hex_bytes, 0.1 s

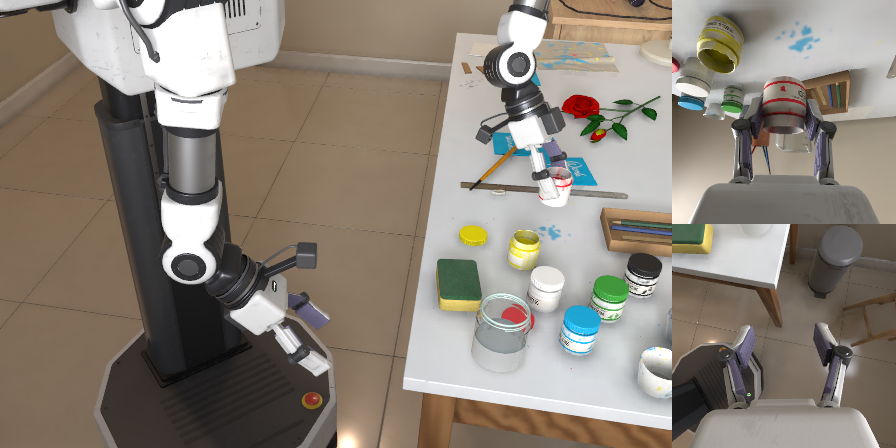R -21 654 643, 67 74 2, 3 0 -100, 72. L 378 630 993, 43 84 -33, 60 1 80, 49. Camera 748, 0 58 81, 100 0 0

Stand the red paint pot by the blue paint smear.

7FE7FE7FB80080080040F8518BA8997CF8047C4976
